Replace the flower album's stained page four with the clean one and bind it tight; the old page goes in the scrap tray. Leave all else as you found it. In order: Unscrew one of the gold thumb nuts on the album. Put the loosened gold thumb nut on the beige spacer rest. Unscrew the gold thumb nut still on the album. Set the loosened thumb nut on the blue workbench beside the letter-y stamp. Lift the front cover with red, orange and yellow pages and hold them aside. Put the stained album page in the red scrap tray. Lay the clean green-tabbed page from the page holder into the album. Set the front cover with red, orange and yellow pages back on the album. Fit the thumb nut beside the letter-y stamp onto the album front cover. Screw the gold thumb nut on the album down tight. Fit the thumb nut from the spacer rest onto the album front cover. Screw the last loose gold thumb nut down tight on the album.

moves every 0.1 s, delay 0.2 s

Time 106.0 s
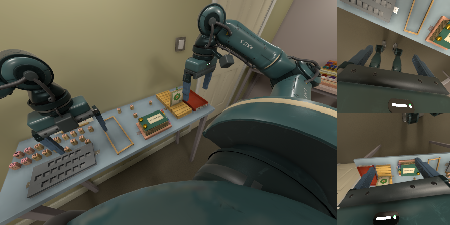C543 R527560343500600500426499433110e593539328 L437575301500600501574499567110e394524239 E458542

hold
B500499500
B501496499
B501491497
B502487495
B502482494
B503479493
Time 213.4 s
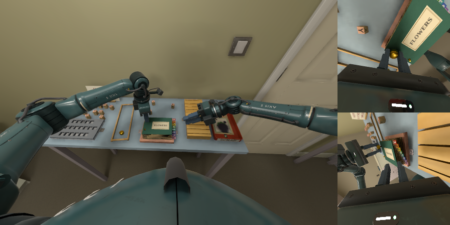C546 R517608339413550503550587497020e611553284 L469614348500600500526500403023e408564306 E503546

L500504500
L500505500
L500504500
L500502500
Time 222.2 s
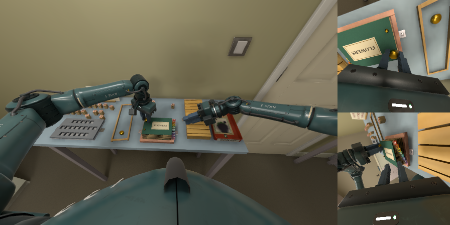C546 R517608339413550503550587497020e611553285 L469616348500600500420500560023e406558307 E503546

L500501500499558500500
L500501500499559500500
L500501500499559500500
L500501500499558500500
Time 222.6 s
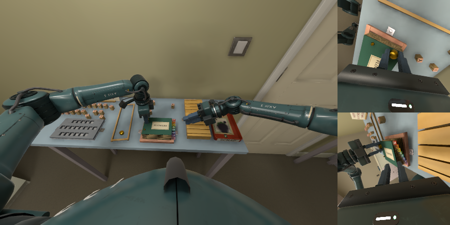C546 R517608339413550503550587497020e611553284 L469616348500600501491499600023e406556307 E503546

L500501500498558500500
L500501500498558500500
L500501499499558500500
L500501499499559500500
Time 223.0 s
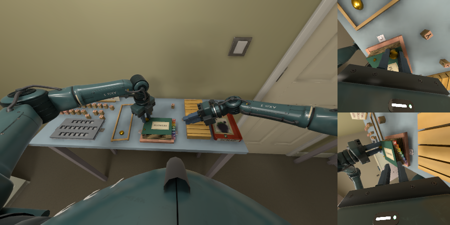C546 R517608339413550503550587497020e611553284 L469616348500600501568500573023e406555308 E503546

L500501500499559500500
L500501500499558500500
L500501500499558500500
L500501500499558500500
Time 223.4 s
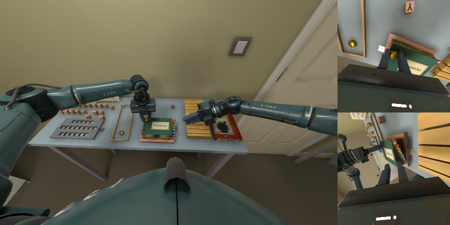C546 R517608339413550503550587497020e611553284 L469616348500600501600500499023e406553308 E503546

L500501500499555500510
L499500500499535501508
L500499500500510501500
L500499500500479500500
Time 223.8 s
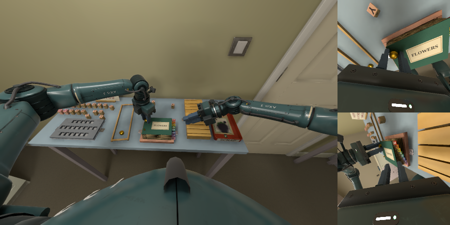C546 R517608339413550503550587497020e611553284 L469617348500600500570500428030e406552308 E503546

L500499501501456500500e501499501
L500500501501444500500
L501499500501442500500
L500500499500442500500
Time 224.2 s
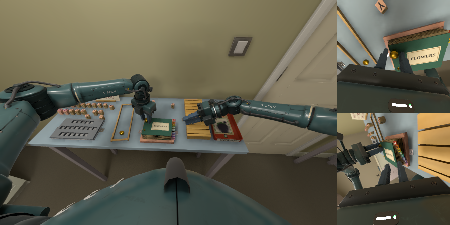C546 R517608339413550503550587497020e611553284 L469616348500600500591500458031e406552308 E503546

L499500500500442500500
L500500500501441500500
L500500500501441501500
L500501500500442501500
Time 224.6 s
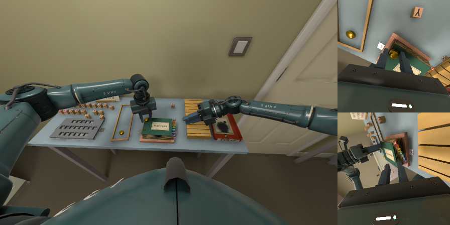C546 R517608339413550503550587497020e611553284 L469616348500600500592500539031e406553308 E503546

L500500500500442500500
L500500500501442500500
L500500500501442500500
L500500500501442500500
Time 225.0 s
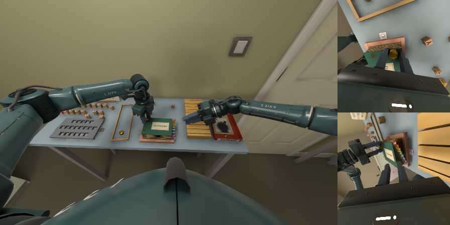C546 R517608339413550503550587497020e611553284 L469616348500600500533500595031e406555308 E503546

L500500500501442501500e499501499
L500500500500441501500
L501500500500442500500
L500500500501442500500
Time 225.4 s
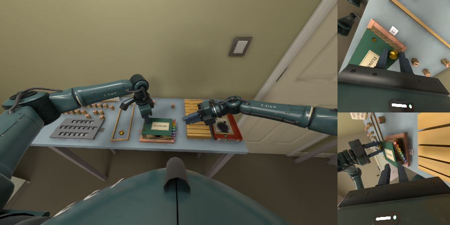C546 R517608339413550503550587497020e611553284 L469616348500600500452500588031e406556307 E503546

L500500500501442501500
L500500500500442501500
L501500500501442500500
L500501500501442500500
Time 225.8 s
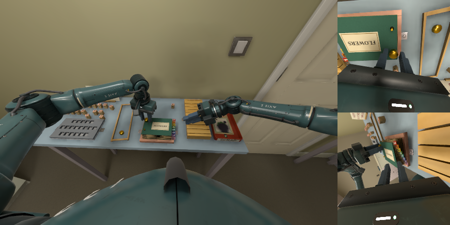C546 R517608339413550503550587497020e611553284 L469616348500600500403500523031e406558307 E503546

L500500500501441500500
L500500500500441500500
L500500500500442501500
L500500500500442501500e502503500
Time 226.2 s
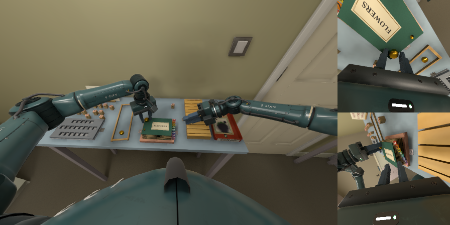C546 R517608339413550503550587497020e611553284 L469616348500600500418500443031e407561306 E503546

L500500500501442500500
L500500500501442500500
L500500499500445501500
L501500500500465500500
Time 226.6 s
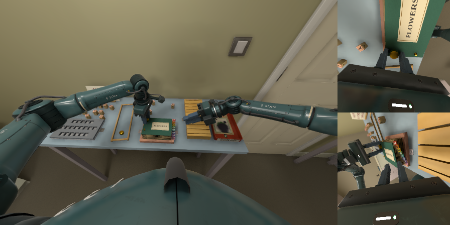C546 R517608339413550503550587497020e611553284 L469616348500600500486500401031e407563306 E503546

L500501500500486500500
hold
hold
L500500500500500500486
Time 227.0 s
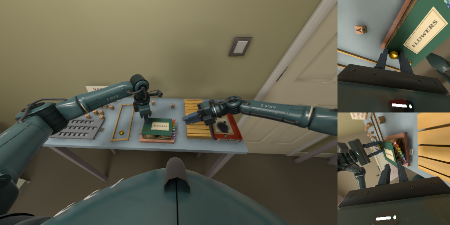C546 R517608339413550503550587497020e611553284 L469616348500600500528500404031e407565305 E503546

L500501500500504500500
L500501500500522500500
L500501500500543500500
L500501500499554500500
L500501500499556500500
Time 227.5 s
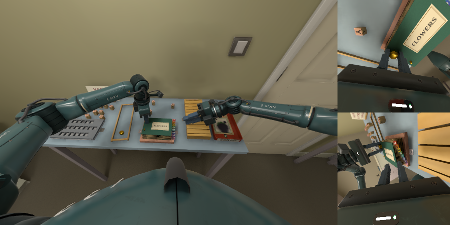C546 R517608339413550503550587497020e611553284 L469616348500600500516500401023e407564305 E503546

L500501500500556499500
L500501500499556499500
L500501500499556500500
L500501500499556500500
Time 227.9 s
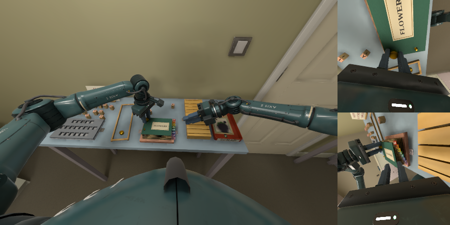C546 R517608339413550503550587497020e611553284 L469616348500600500442500419023e407562306 E503546

L500501500499556500500
L500501500499556500500
L500501500499556500500
L500501500499556500500
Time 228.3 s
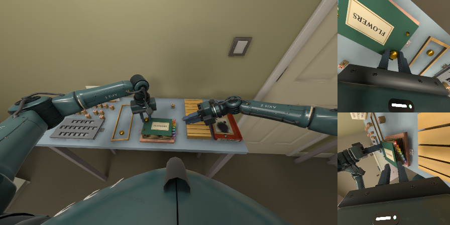C546 R517608339413550503550587497020e611553284 L469616348500600500401500485023e406560307 E503546

L500501500499556500500
L500501500499556500500
L500501500499556500500
L500501500499556500500
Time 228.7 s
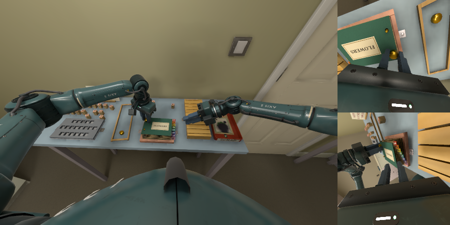C546 R517608339413550503550587497020e611553284 L469616348500600500421500561023e406558307 E503546

L500501500499556500500
L501501500499556500500
L500501500499556500500
L500501500499556500500e501493502
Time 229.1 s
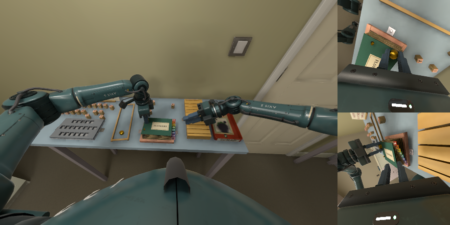C546 R517608339413550503550587497020e611553284 L469616348500600500488500599023e406556307 E503546

L500501500499556500500
L500501500499554500500
L500501500499545501500
L500501499499536501500
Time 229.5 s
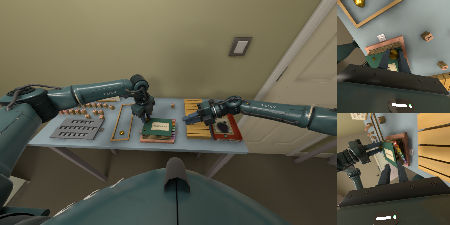C546 R517608339413550503550587497020e611553284 L469616348501600500563499577023e406554308 E503546

L500501499499530501500
L500500500500495500500
hold
hold
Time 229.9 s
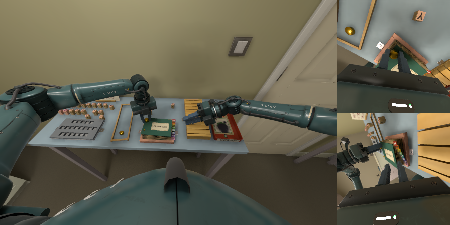C546 R517608339413550503550587497020e611553284 L469616348500600500594500533023e406553308 E503546

hold
hold
L500500500500507500500
L500500500500515500500
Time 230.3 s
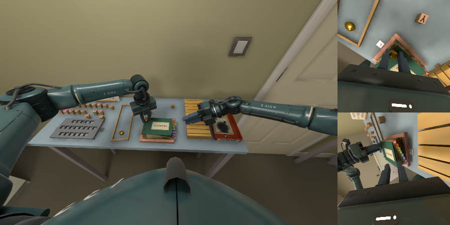C546 R517608339413550503550587497020e611553284 L469616348500600500589500546023e406553308 E503546

L500501500500519500500
L500501500500518500500
L500501500500512500500
hold
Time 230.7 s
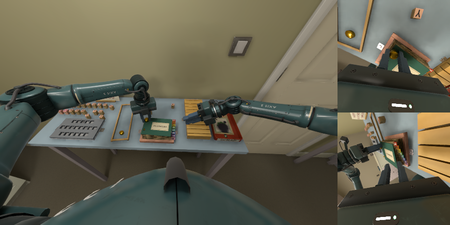C546 R517608339413550503550587497020e611553284 L469616348500600501596500528023e406553308 E503546

hold
R497500496500500499500
R493501491500500497500
R486502482500501493500
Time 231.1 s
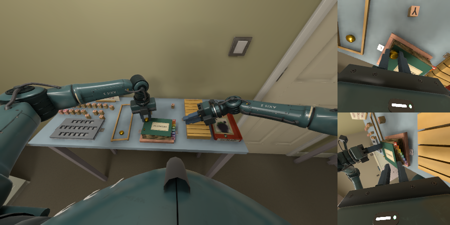C546 R517608339413550503550587497020e611553284 L469616348500600501598500522023e406553308 E503546

R479503475500501490500
R473503468499501488500
R470505465499501488500
R472507470500502489500
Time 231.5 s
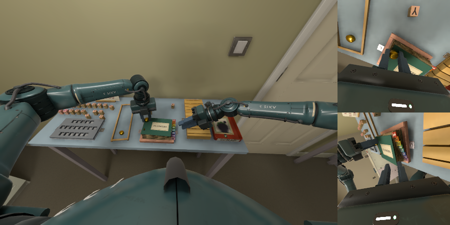C546 R510609331419559504559581497020e610547286 L469616348500600501598499522023e406553308 E503546

R475511478500502491500
R479514488499501495500
R481517495499500498500
R484516500
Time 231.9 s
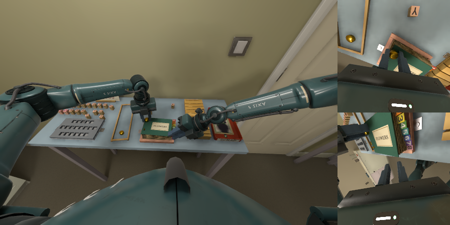C546 R499613320429570505570572495020e598530296 L469616348500600501598499522023e406553308 E503546

R486514502500500499500
R490510502
R494506501
R497502500
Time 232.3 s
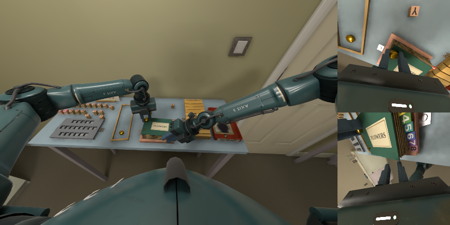C546 R492619320430571505571571495020e588530302 L469616348500600501598499522023e406553308 E503546

hold
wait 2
R500500501
hold
R500500502
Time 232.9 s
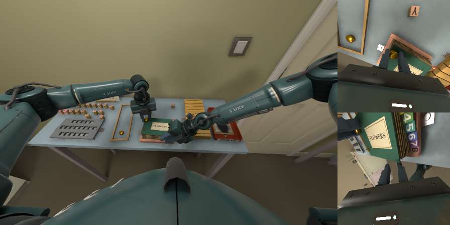C546 R491620320430571505571571495020e585531303 L469616348500600501598499522023e406553308 E503546

R501500504
R501500505
R500500506
R500500505
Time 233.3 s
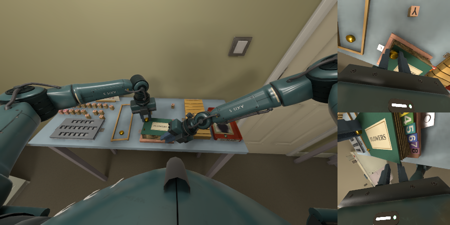C546 R491620321430571505571571495020e586532303 L469616348500600501598499522023e406553308 E503546

R500500505
R500500504
R500500503
R500500502
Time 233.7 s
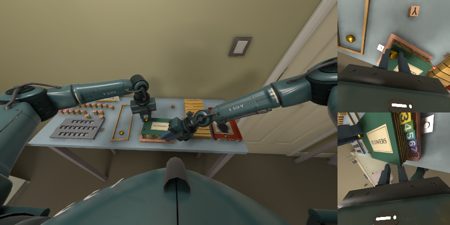C546 R492620323430571505571571495020e587533303 L469616348500600501598499522023e406553308 E503546

hold
hold
hold
R499500498 L500500499499502500515
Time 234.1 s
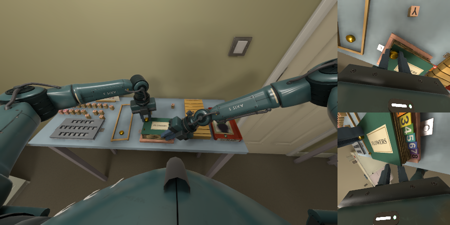C546 R492620324430571505571571495020e587534303 L469616348500600501598499522023e406553308 E503546

R499500495 L500499499
R499500493 L500492500500501500500
R501500492 L500485501
R505495494 L498485500500497500500
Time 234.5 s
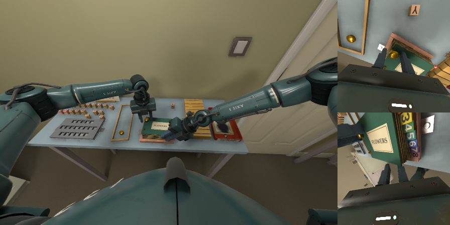C546 R491620323430571505571571495020e587533303 L469616348500600500598500521038e406553308 E503546

R510490497 L495491499500492500500
R517482499 L488497497500482500500
R523477499500500500540 L481500495500472500500
R527475500 L472501492500461500500
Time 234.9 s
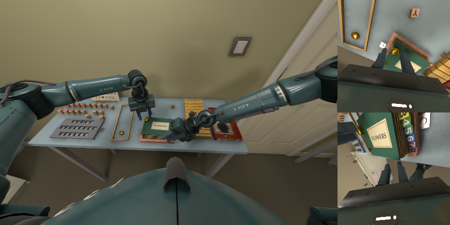C546 R494617321430571505571571495020e588530302 L468611348500600500596500528038e405551308 E503546

R528476501 L467500490500452500500
R529476502500499501500 L464500489500448500500
R531476503 L463500489500447500500
R534476504 L463500490500447501500
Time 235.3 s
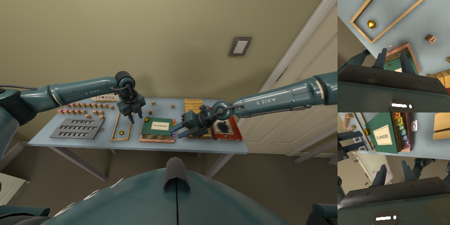C546 R506606321430571505571571495046e600526294 L456611345501600500564499577038e396551302 E503546

R535475505 L465500490500448501500e477497478
R535475505 L470501491500453500500e480495480
R534476505 L475505493500459500500
R530479505 L484515496500460500500
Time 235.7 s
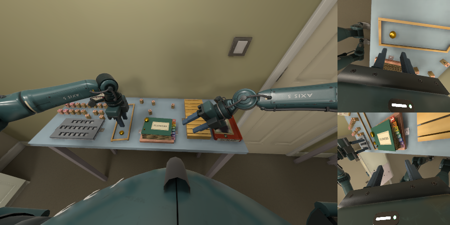C546 R520596323429570505570571495060e613526281 L441612340500600500495500600038e385551293 E503546

R525482505 L491525497500460501500
R518488503 L496527498500466501500
R511492502 L499521500500475500500
R505497501 L500511500500486500500
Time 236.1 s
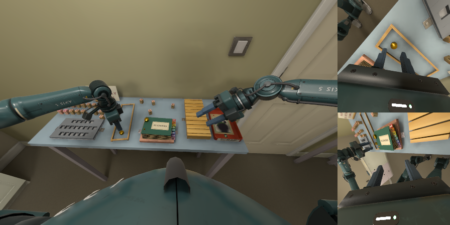C546 R532587325429570505570571495060e621526270 L435618339500600500442500581038e380552288 E503546

L500504500
R500500500 L500500500500500500500
hold
L500500500
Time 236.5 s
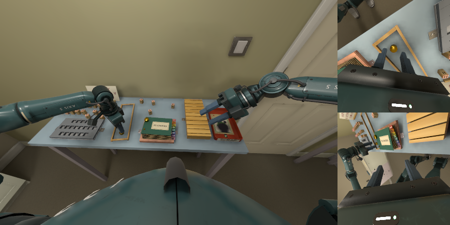C546 R534586325429571505570571495060e622526268 L435623339500600500428500570038e381554288 E503546

hold
L500501500
L500507500
L500513500
L500515500
L500514500
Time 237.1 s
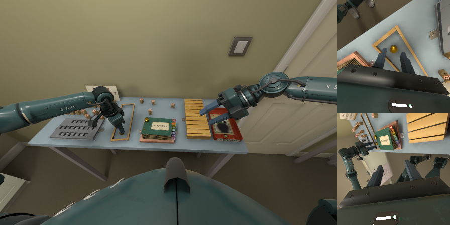C546 R534586325429571505570571495060e622526268 L435624339500600500429500570038e381555288 E503546

L500511500
L500509500
L500505500
hold
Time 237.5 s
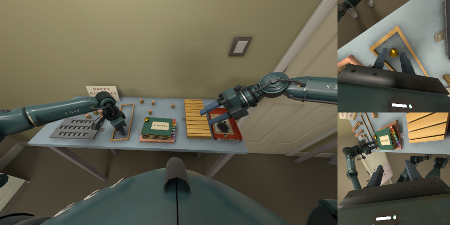C546 R534586325429571505570571495060e622526268 L435630339500600500429500570038e382557288 E503546

hold
L500500500500500500475
hold
hold
hold
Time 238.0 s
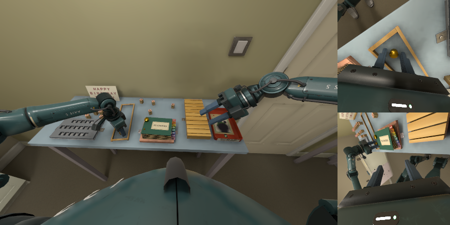C546 R534586325429571505570571495060e622526268 L435631339500600500429500570032e382557288 E503546

hold
hold
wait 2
L500486500
L500474500500498500500
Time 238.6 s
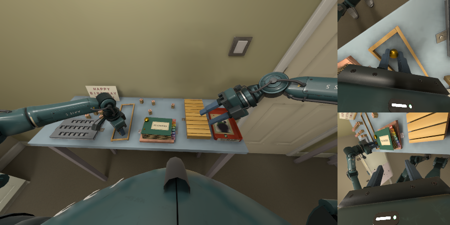C546 R534586325429571505570571495060e622526268 L435631339500600500429500570023e382557288 E503546

L500470501500490500500
L500474500500481500500
L501474500500468500500
L502473500500458500500e499490501
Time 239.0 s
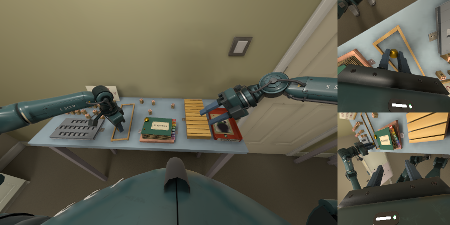C546 R534586325429571505570571495060e622526268 L435621339500600500422500563023e381555287 E503546

L508475499500451501500e502490505
L515481498500449501500
L526490497500449500500
L532495497500448500500
